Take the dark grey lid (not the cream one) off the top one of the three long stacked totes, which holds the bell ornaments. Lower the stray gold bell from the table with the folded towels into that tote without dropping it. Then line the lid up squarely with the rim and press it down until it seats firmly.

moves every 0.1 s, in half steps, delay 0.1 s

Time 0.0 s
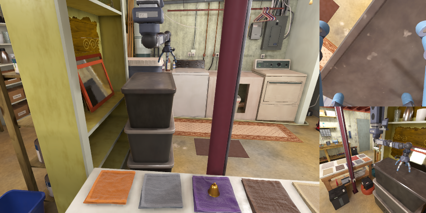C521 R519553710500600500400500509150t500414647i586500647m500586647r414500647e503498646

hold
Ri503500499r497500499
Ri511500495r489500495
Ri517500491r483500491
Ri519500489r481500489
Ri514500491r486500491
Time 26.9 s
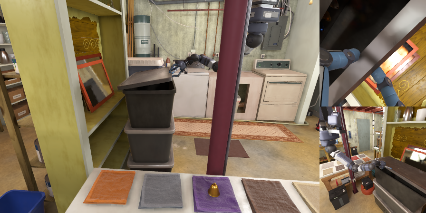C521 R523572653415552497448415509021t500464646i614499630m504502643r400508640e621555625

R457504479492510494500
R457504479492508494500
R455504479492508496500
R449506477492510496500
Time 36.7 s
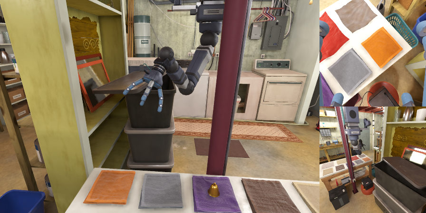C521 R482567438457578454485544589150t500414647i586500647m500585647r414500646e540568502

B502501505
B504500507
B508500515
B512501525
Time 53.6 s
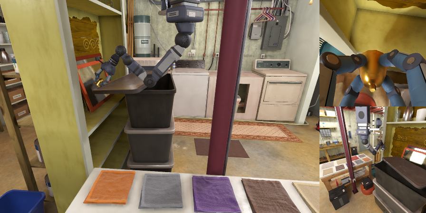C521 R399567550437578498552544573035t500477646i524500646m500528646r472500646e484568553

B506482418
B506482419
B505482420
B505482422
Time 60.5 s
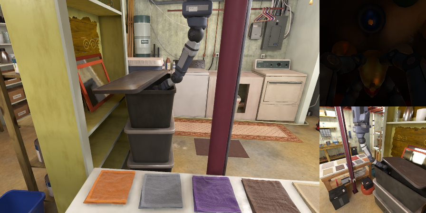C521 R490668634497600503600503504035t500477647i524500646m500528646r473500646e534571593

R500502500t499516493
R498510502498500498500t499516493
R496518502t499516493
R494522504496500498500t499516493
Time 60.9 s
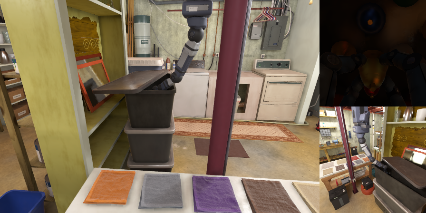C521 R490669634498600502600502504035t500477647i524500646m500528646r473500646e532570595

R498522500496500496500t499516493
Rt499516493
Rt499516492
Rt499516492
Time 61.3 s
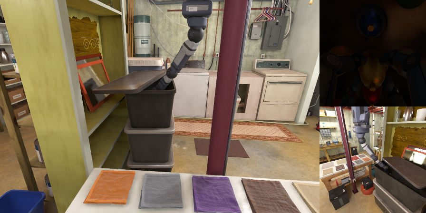C521 R489673634500600500600500504035t500477647i524500646m500528646r473500646e525563602

Rt499516492
Rt499516493
Rt499516493
R500502500t499516493
R500504500t499516492i480500490r524499488e490494508
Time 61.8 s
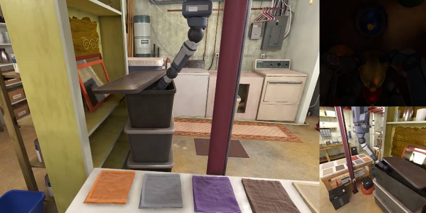C521 R489673634500600500600500504035t500477647i524500646m500528646r473500646e525563602

R498504502t499516492e494500504
R500506500t499516492e498506502
R502508500t499516493e500508500
R500508500t499516493e500508500
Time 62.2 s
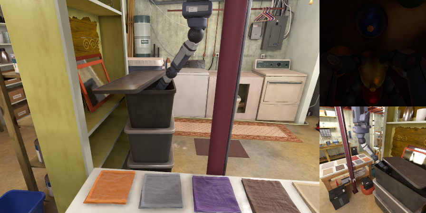C521 R489674634500600500600500504035t500477647i524500646m500528646r473500646e524563603

R500508500t499516493e500508500
R500508500t499516492e500510500
R500508500t499516492e500510500
R500510500t499516492m499477489e500510500
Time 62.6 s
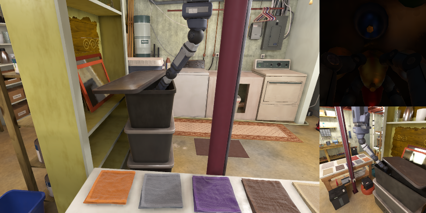C521 R489676634500600500600500504035t500477647i524500646m500528646r473500646e524565603

R500510500t499516493e500510500
R500510500t499516493e500510500
R500508500t499516493e500510500
R500508500t498516492e500510500
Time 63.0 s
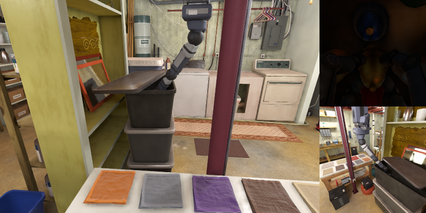C521 R489678634500600500600500504035t500477647i524500646m500528646r473499646e524567603

R500508500t498516492e500508500
R500508500t498516492e500508500
R500506500t498516493e500506500
R500506500t498516493r524500489e500506500
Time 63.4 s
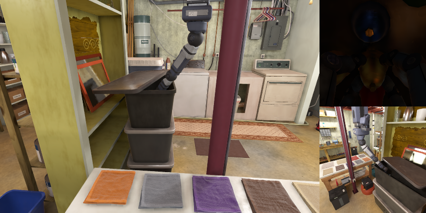C521 R489680634500600500600500504035t500477647i524500646m500528646r473500646e524569603

R500500500t498515493m499476489r523500489e500498500
Rt498515493r523500490e500496500
Rt498515492r524500488
Rt498515492
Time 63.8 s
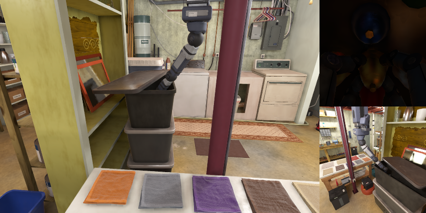C521 R489680634500600500600500504035t500477647i524501646m500528646r473500646e524569603

Rt498515492
Rt499510495i487500494m500484493r516500493
Rt500502499i497500499m500496499r504500499
Rt500499500i501500500m500501500r499500500
hold
Rm500501500
Rt500499500i501500500r499500500
Rt500496500i503500500m500503500r497500500
Rt500491500i508500500m500506500r493500500
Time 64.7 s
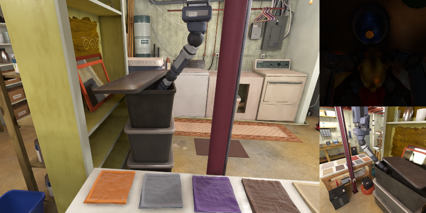C521 R489680634500600500600500504040t500474646i526501647m500531647r470500646e524569603

hold
Rt500496500i505500500m500503500r497500500
Rm500499500
Rr502500500
Rm500498500
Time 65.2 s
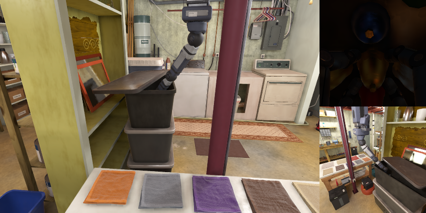C521 R489680634500600500600500504051t500467646i533501647m500534647r465500646e524569603

hold
Rm500499500
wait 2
R500498500e500498500
R500488500e500486500
R500472500e500472500
R500466500e500464500
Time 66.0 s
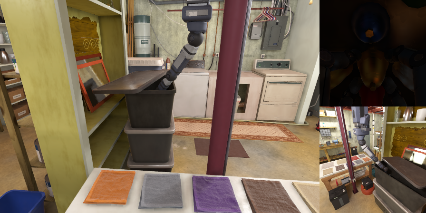C521 R489679634500600500600500504050t500467646i533501647m500533647r466500646e524568603

R502472498e500470500
R502486498e500484500
hold
hold
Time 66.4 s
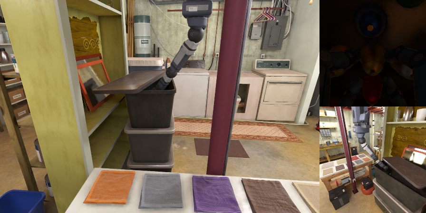C521 R489673634500600500600500504050t500467646i533501647m500533647r466500646e524562603

hold
hold
R502488500502500502500
R504476498504500504500
R512472498
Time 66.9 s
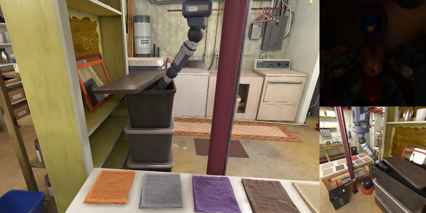C521 R489672635499600501600501504050t500467646i533501647m500533647r466500646e527565600

R510470514502504502500
R517468522502508502500
R523466527500510500500
R529454531500514500500
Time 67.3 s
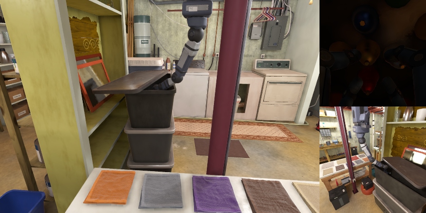C521 R492665636497600503600503502050t500467646i533501647m500533647r466500646e536571593

R535438533500522500500
R536428517498528500500
R528420503500532500500
R522418483502534502500
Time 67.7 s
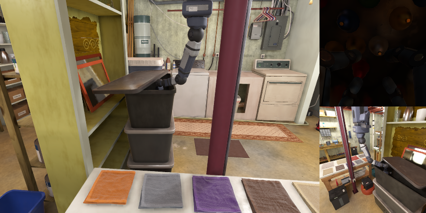C521 R499652642497600503599503486050t500467646i533501647m500533647r466500646e542574591

R511416468504532506500
R505418462508528512500
R501416464512522516500
R499414470519514520500
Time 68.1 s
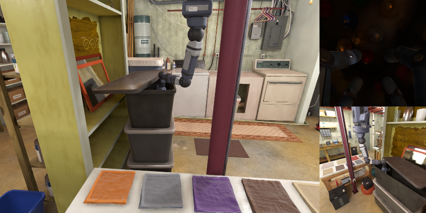C521 R502634637493599508593510463050t500467646i533501647m500533647r466500646e550577581

R500412482523506523500
R500410494525498523500
R498408506527492519500
R498410516526490517500
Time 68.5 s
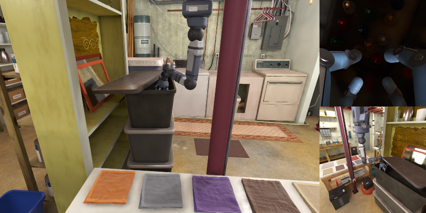C521 R502614633478594524587531462050t500467646i533501647m500533647r466500646e558579572

R497412520526488515500
R493414524528488511500
R489414528526486507500
R483418534524486505500
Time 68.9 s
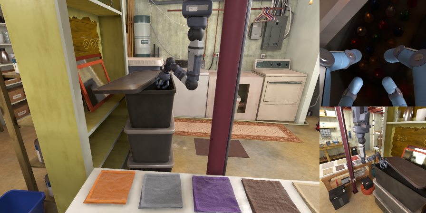C521 R501594638465585540586546477050t500467646i533501647m500533647r466500646e559579570

R473422537522486503500
R461428537516486502500
R451434537512486500500
R443444538508488498500
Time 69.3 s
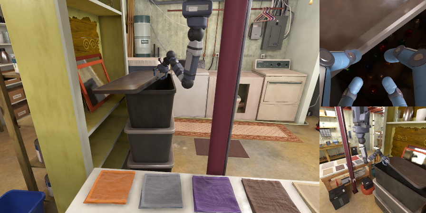C521 R495577646458576549586551494050t500467646i533501647m500533647r466500646e551577580

R437452536502488496500
R443462528500490496500
R456472519500494498500
R476486511
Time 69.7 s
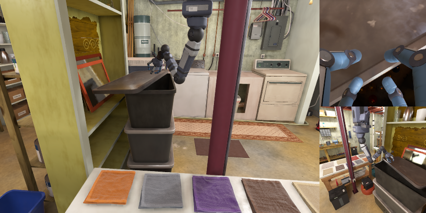C521 R482566653456576548587549503050t500467646i533501647m500533647r466500646e538572593

R490494504
hold
hold
hold
Rt500497501i505499502m500503501r495500502
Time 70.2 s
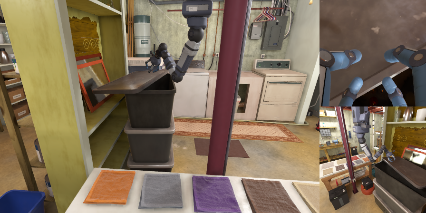C521 R479564654455576547587549504050t500467646i533501647m500533647r466500646e535570596

Rt500483505i523499504m500517504r474500505
Rt500468504i552500499m500536504r448500500
Rt500456500i564500489m500546500r437500489
Rt500466497i558500480m500538496r444500480
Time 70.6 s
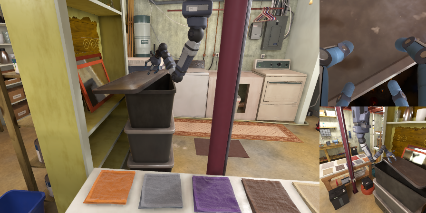C521 R479564654455576547587549504096t500444651i566500651m500556652r432500651e535570596

Rt500477495
Ri516500490r482500488
Ri508500494r493500494
hold
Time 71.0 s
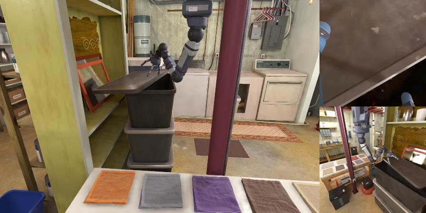C521 R479564654455576547587549504150t500415647i612500632m500585647r388500632e535570596

B500498501
B500491505
B500481511
B501471517
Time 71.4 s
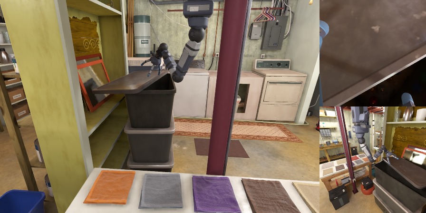C521 R480564653455576547587549505150t500414646i615500629m500586647r386500630e536570595

B502461523
B502453528
B502446532
B502440535
